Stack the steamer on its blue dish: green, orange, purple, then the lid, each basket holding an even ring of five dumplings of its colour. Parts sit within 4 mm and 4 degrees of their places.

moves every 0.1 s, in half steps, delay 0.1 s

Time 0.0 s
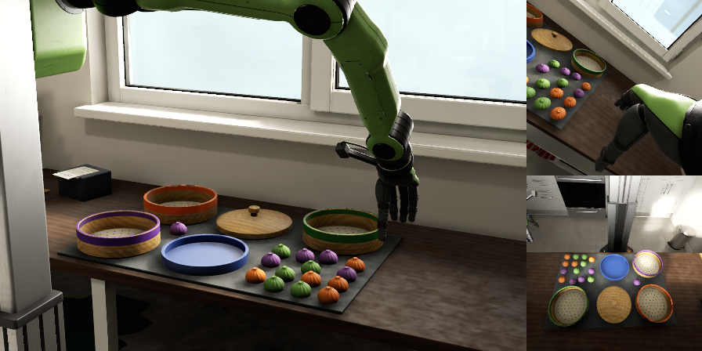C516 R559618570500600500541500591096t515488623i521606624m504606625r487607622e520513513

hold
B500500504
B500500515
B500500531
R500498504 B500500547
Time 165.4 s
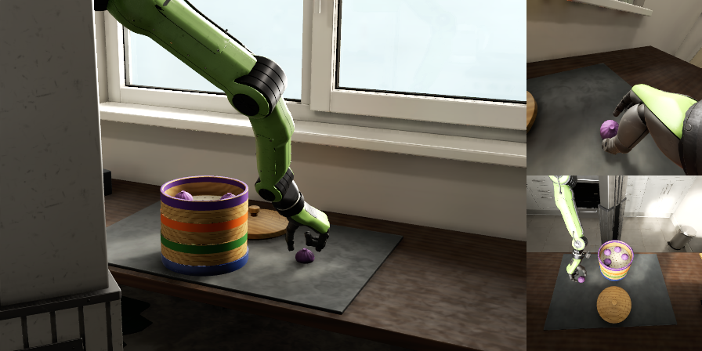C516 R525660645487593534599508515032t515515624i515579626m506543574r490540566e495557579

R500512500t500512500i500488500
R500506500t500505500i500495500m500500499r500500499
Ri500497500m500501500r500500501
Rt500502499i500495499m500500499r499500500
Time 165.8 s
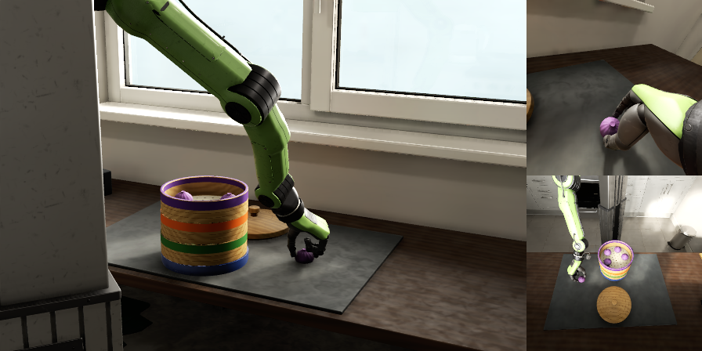C516 R525662645487593534599509515023t515520624i515573626m506544574r490540566e494559579

Rt500506499i500492499m500500497r500500498
Rr500500497
R500496500i501494499m500500497r500500497
R500482500501500498500t501506499m500500497r500500497
R498464504502502496500m500500497r500500497
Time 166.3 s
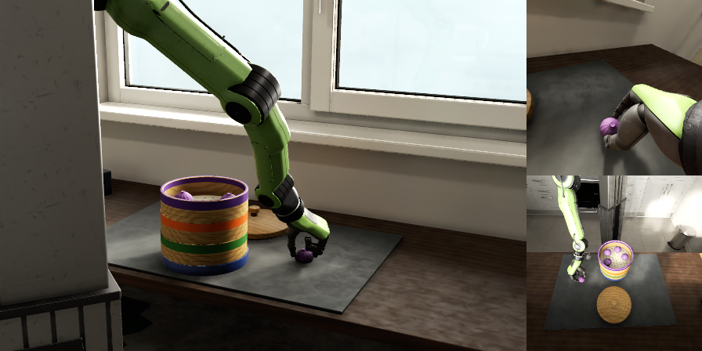C516 R525661645487593534599508515022t515521624i515571626m506544570r490540562e495558579

R490440515502504492500m500500497
R477420526504506488500r500501498
R463410537505506487500
R452412540506504485500
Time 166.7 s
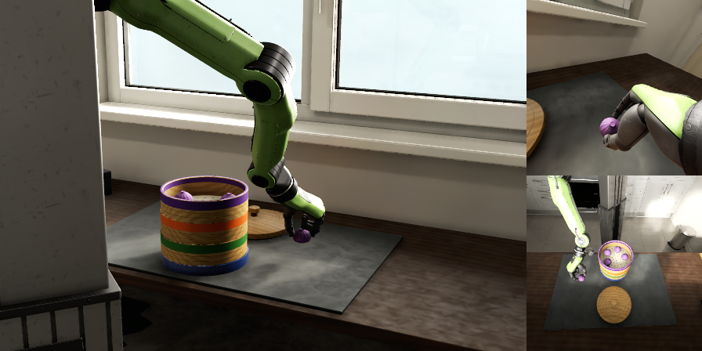C516 R521646650495593536599501511021t515522624i515571625m506544567r490541560e502546581

R446412539507504483500
R445412537507506481500
R440416532509506482500
R433418528508504484500
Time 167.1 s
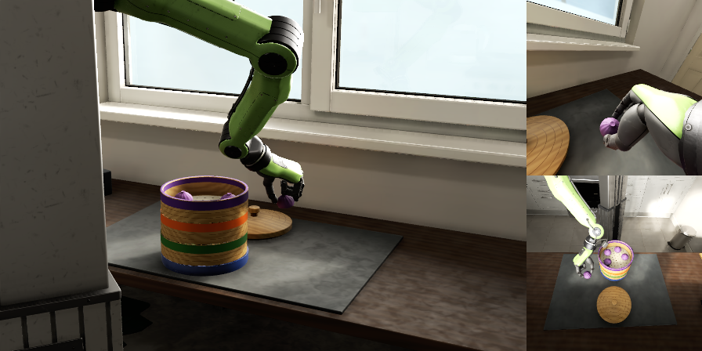C516 R510628657508591541599488507020t515522624i515570625m506544567r490541559e506537589

R426424520506502488500
R417434511505504494500
R406454498501502503500
R400478488496502512500
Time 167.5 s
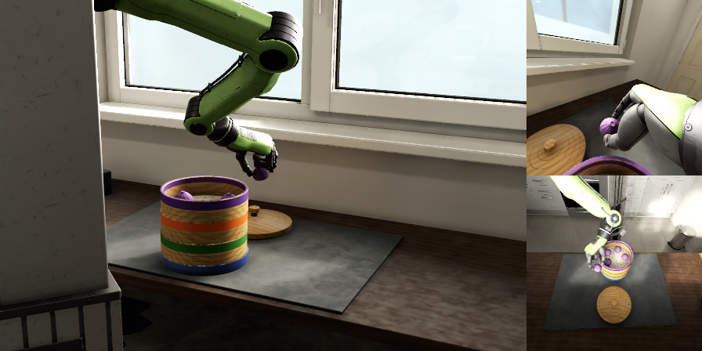C516 R494614659513589544598483505020t515522624i515570625m506544567r490541559e505538591

R400500493494500520500
R404518506494498524500
R419536516494496524500
R437548521493494521500
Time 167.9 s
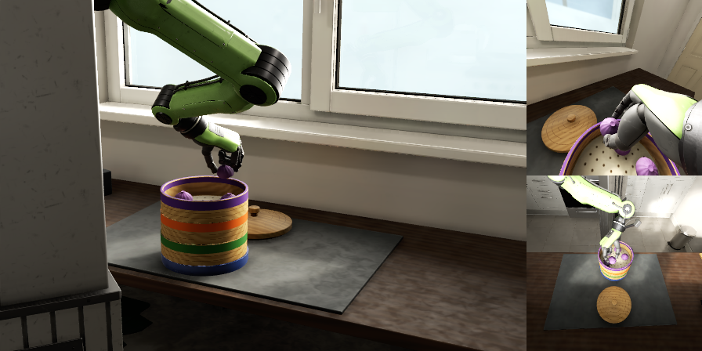C516 R474617660499592540600498506020t515522624i515570625m506544567r490541559e496556586

R462554516493496517500
R483552507494498511500
R497540501496498507500
R500528500
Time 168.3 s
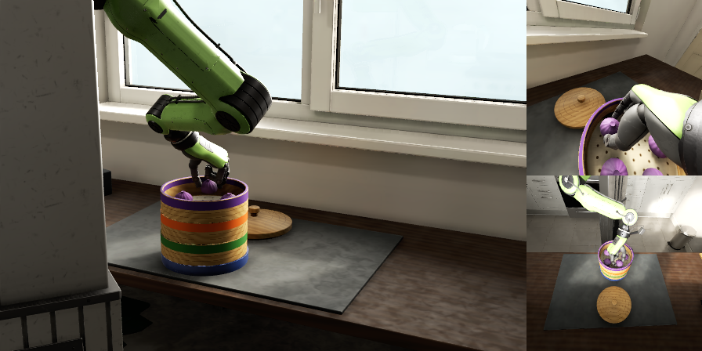C516 R469626662491593536599507508020t515522624i515570625m506544567r490541559e490564584

R500518500499500502500
R497510501499500502500
R500504500t500501500i500499500
Rt500499500i500501500
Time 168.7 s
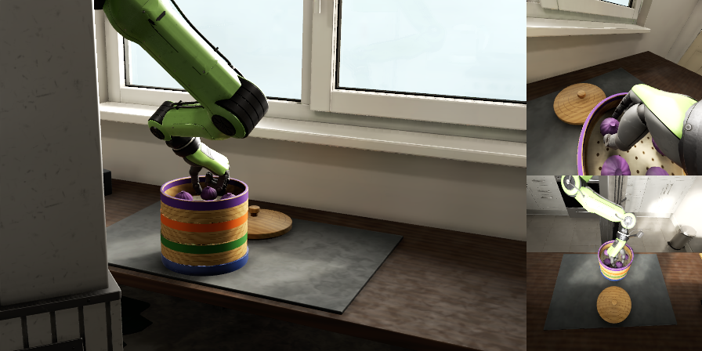C516 R469630662489593535599509508020t515522624i515570625m506544567r490541559e488566583

R501500498t500498500i500502500
Rt500496500i500504500
Rt500495500i500505500
Rt500497500i500505500m500500502r500500501
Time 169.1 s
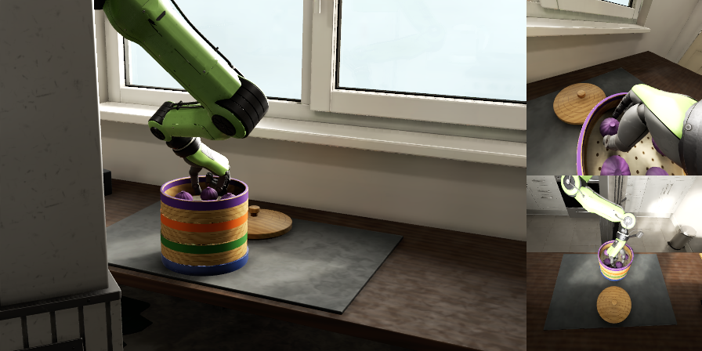C516 R469630662489593535599509508026t515519624i515574626m506544567r490541559e488565583

Rt500498500m500500504r500499504
Rm500500505r500499505
Rm500500505r500499505
hold
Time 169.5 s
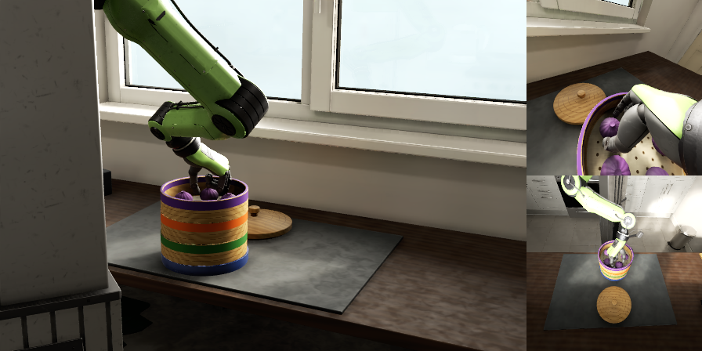C516 R469630662489593535599509508029t515517624i515577625m506544571r490540564e488565583

hold
R499488502501500498500m500500501
R499472502502502496500
R498448499504502493500
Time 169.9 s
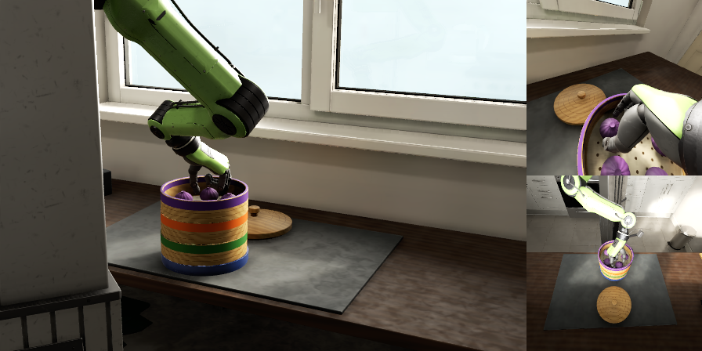C516 R469627662490593536599507508029t515517624i515577625m506543574r490540566e489565583

R498432499507504490500
R498430499507504490500
R498440499505504491500
R498456499504504493500
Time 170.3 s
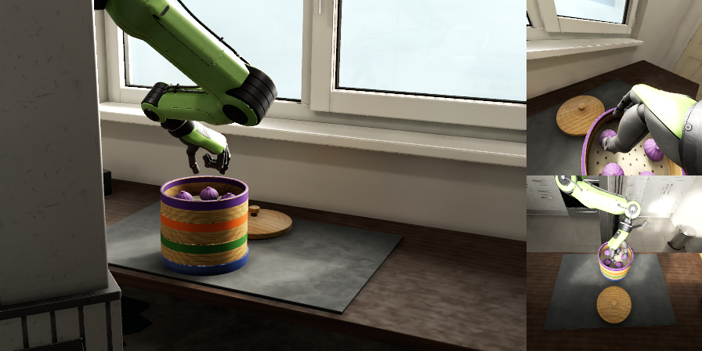C516 R469614662497592540600501505029t515517624i515577625m506543574r490540566e493560587

R498468499503504495500
R498480499
R498488499
hold
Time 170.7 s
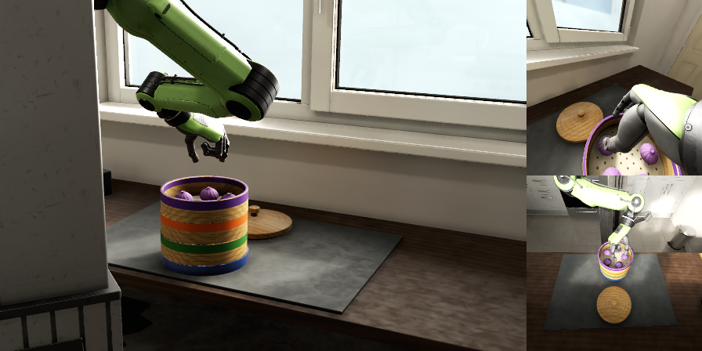C516 R469609662500591541600498504029t515517624i515577625m506543574r490540566e494559588

hold
R502500501500500500500
hold
R500500500
hold
hold
hold
R498500499
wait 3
B500500495
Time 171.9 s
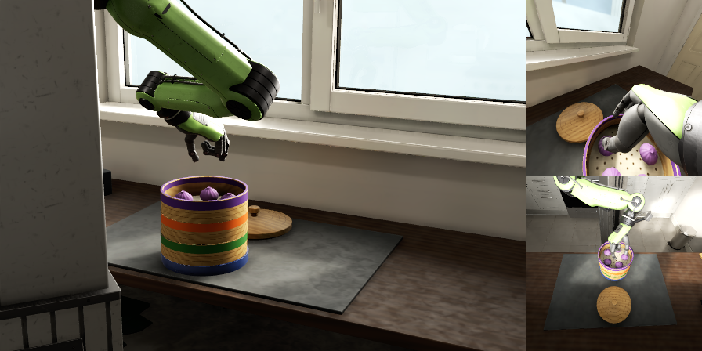C516 R469609661500591541600498504029t515517624i515577625m506543574r490540566e494559588

B500500482
R501500498 B500500463
B500500446
B500500436
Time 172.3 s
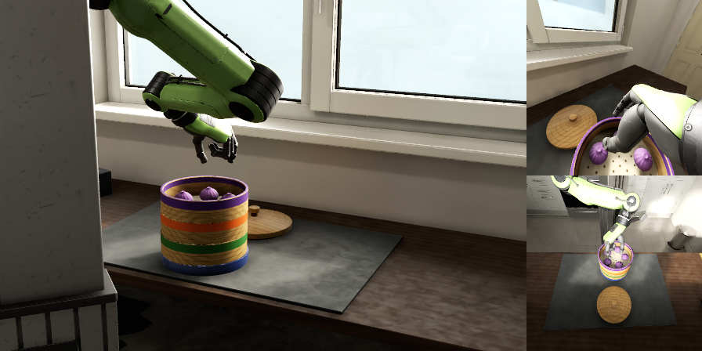C516 R478609655504591541600498494029t515517624i515577625m506543574r490540566e497558579

R502500496 B500500436
B500500443
R499498502 B500500458
B500500477
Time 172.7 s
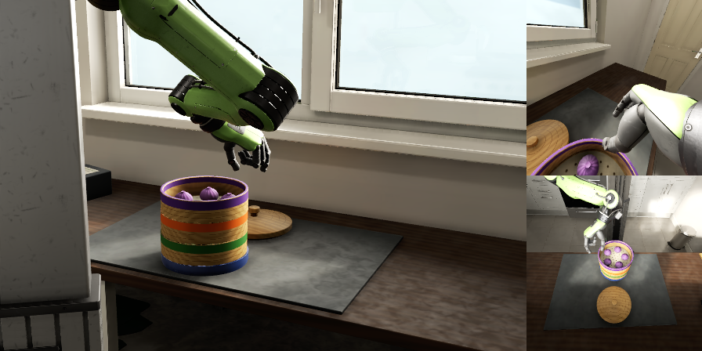C516 R495609639511591540598498478029t515517624i515577625m506543574r490540566e501558562

hold
R498500504
hold
hold
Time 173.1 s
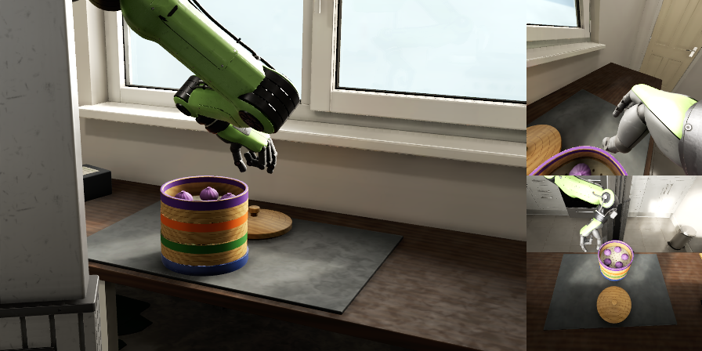C516 R496609638511591540597498477029t515517624i515577625m506543574r490540566e501559561

hold
R501500503i500499500
R503504520498494499500
R506508541494486499500
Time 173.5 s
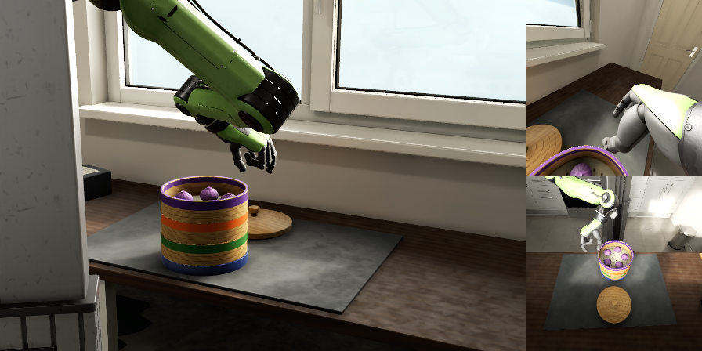C516 R496609639511591540597498478029t515517624i515577625m506543574r490540566e501559561

R511516569489476499500
R516524590488468498500
R518530600488462498500
R515532600488460498500
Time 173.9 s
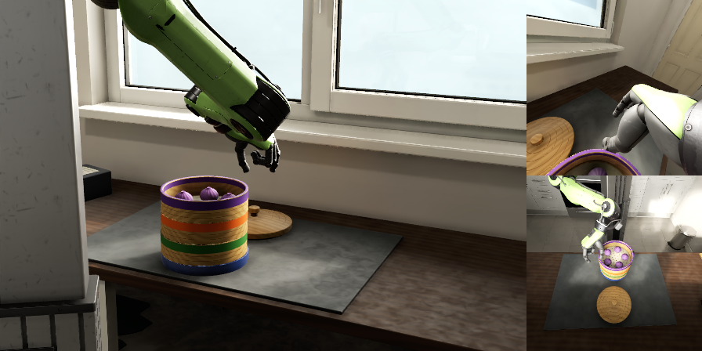C516 R499614656504594533600496500029t515517624i515577626m506543574r490540566e496565570

R511538596488460498500
R505544590487462500500
R499548588489462499500
R496552586489460499500
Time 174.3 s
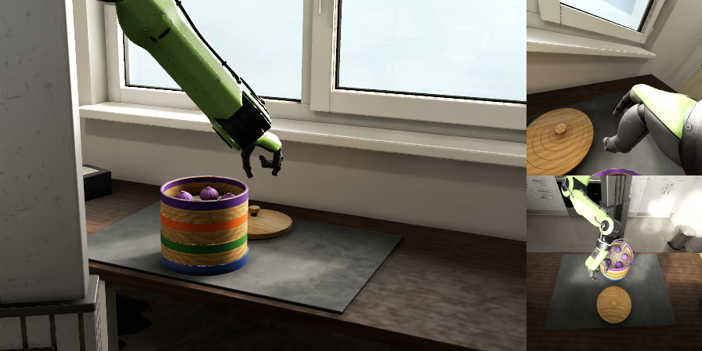C516 R500623675497597524596497527029t515517624i515577626m506543574r490540566e487572582

R494554580488460496500
R493556578488460496500
R489554573489460494500
R487552568490462493500
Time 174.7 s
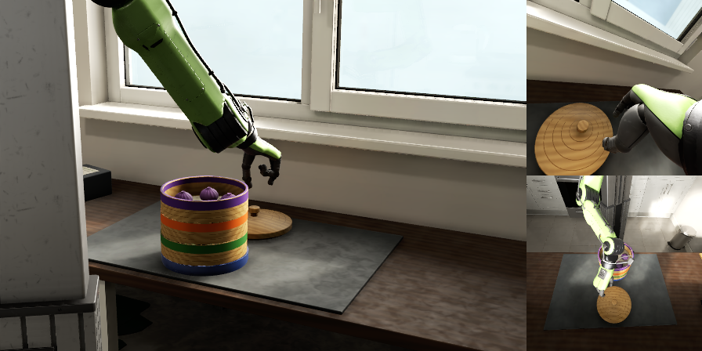C516 R498633689494599515586498550029t515517624i515577626m506543574r490540566e479575593

R486546556492466494500
R488540545492470494500
R489532530494476495500
R492526516496482495500
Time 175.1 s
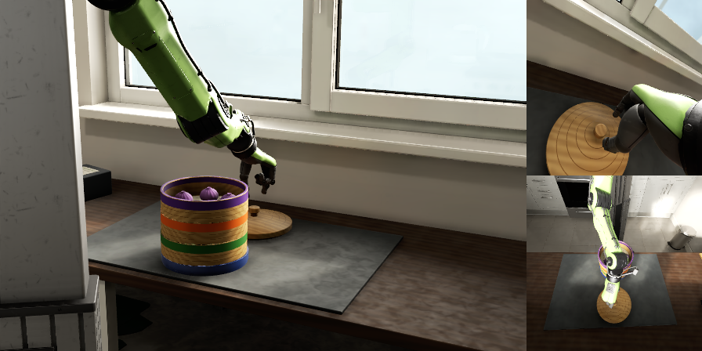C516 R495643701496600507571498570029t515517624i515577626m506543574r490540566e468574610

R497516505497490496500
R499508502498496499500
R500504500
R500502500500500500500
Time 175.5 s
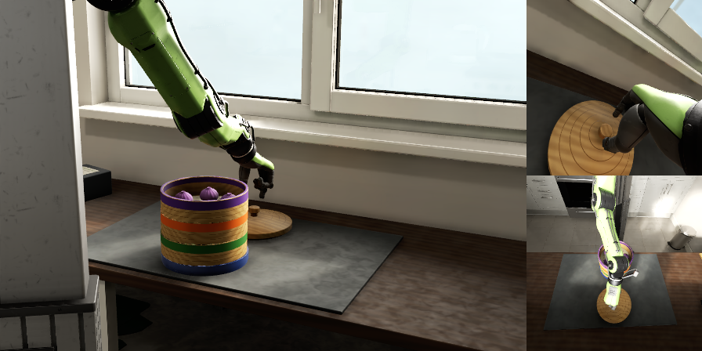C516 R495646701497600505568499574029t515517624i515577626m506543574r490540566e467573612

hold
hold
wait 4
R500508500
R500516500
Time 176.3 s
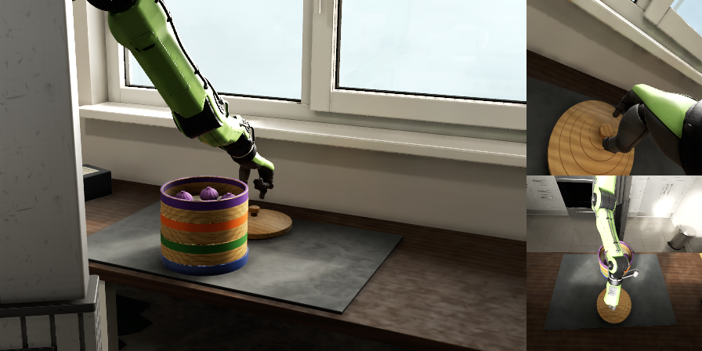C516 R495647701497600505568498574029t515517624i515577626m506543574r490540566e467573612

R500526500499498502500
R500530500499498502500
R500528500
R500520500501500503500t500504500i500496500
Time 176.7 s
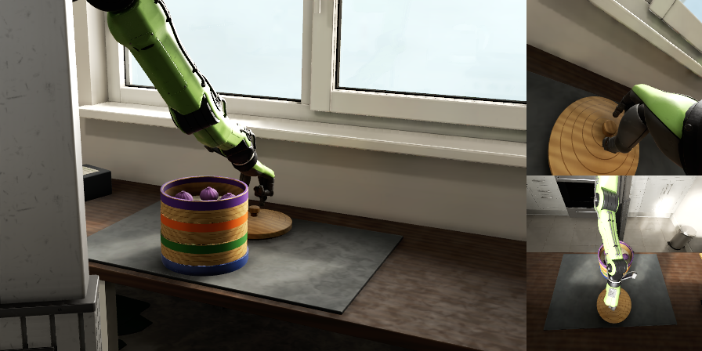C516 R495652701496600504567500574029t515517624i515577626m506543574r490540566e465571616

R500510500t500512500i500488500
R500506500i500488500
Rt500510500i500488500
Rt500501500i500498499
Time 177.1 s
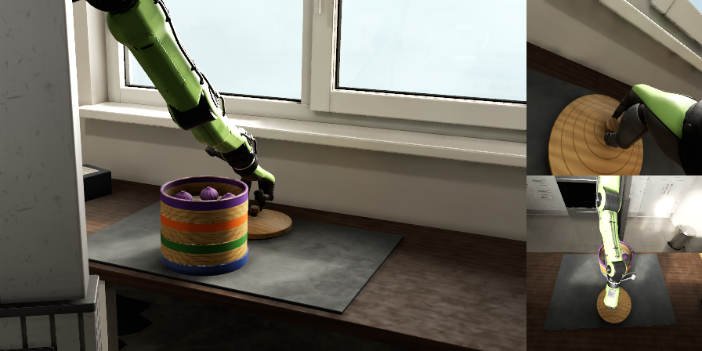C516 R495654701495600505567500574015t515526624i515567626m506543574r490540566e464570618

Rt501503499i501494498m500500499r500500499
Rt501507498i501491497m500500497r500500497
R500498500t501508498
R500490500t500510498i501490498m500500497r500500497
R502476501498502499500m500500497r500500497
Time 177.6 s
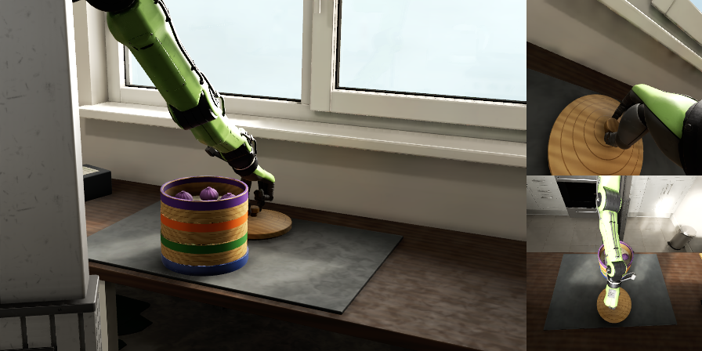C516 R495654701495600505567500574014t515526624i515566625m506544572r490540563e464570618

R500456504499504497500m500500497
R495438509501506498500t501510498m500500497r500501497
R487418511500510500500
R479406514500512500500m500500497r500501497
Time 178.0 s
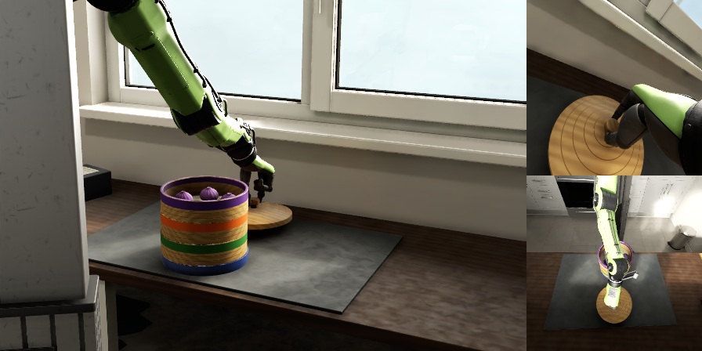C516 R495646702496600504569500573014t515526624i515565626m507544568r490540560e467572614

R474402511500510500500
R469400507500510500500i502490497m500500497r500501498
R470400498499510502500
R468402488500510500500
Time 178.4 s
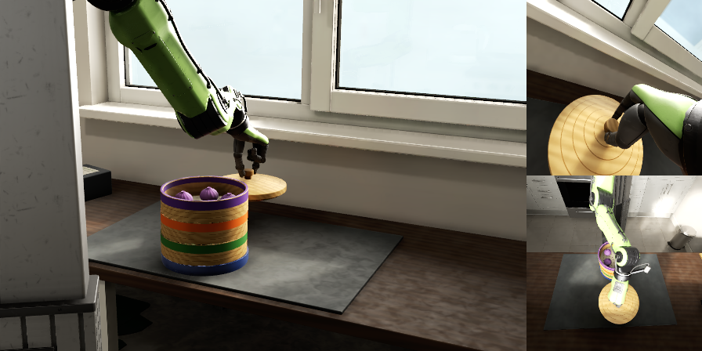C516 R490627704496600505574500567014t515526624i515565626m507544565r490541557e469573611

R464406474500510500500m500501498r500501499
R460414461500508500500
R458432442500506500500
R456452425500506500500
